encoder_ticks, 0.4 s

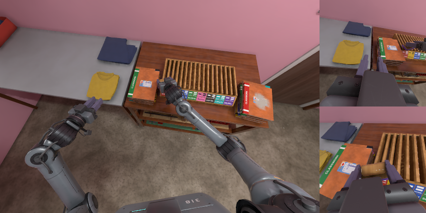R joints 21 18 -41 98 12 -58 29, 630 -95 160, 81 8 -58, 10 -100 0, 69. L joints -5 13 26 129 -68 -37 47, 495 273 255, 83 -34 -44, -37 -93 1, 28. Torso joints 461. Base. Camera 215 -8 788, 36 -5 -93, -14 -99 0
2285,2248,1585,3166,2187,1385,2375,69,1987,2192,2338,3513,1277,1632,2588,28,461,0,0,2048

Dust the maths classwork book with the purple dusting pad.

2234,2301,1639,3227,2149,1382,2402,60,1986,2191,2338,3511,1279,1632,2584,28,462,0,0,2048
